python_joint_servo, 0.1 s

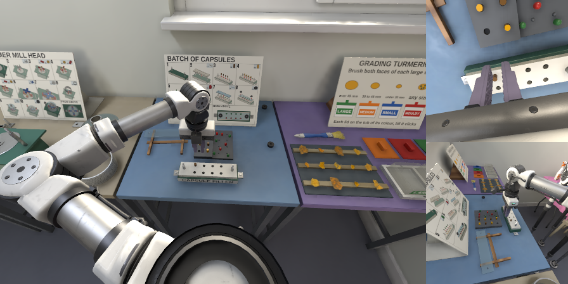R joints -71 92 87 122 87 92 129, 646 73 89, 0 1 -100, 0 -100 -1, 15. Torso joints 606. Base. Camera 247 4 594, 65 3 -76, 5 -100 0
arm.servo_j([-1.235, 1.598, 1.512, 2.121, 1.521, 1.612, 2.253])
arm.gripper.move(0.015)
torso.move(0.606)
base.move(0.000, 0.000, 0.000)

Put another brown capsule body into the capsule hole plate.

arm.servo_j([-1.105, 1.596, 1.525, 1.961, 1.529, 1.600, 2.292])
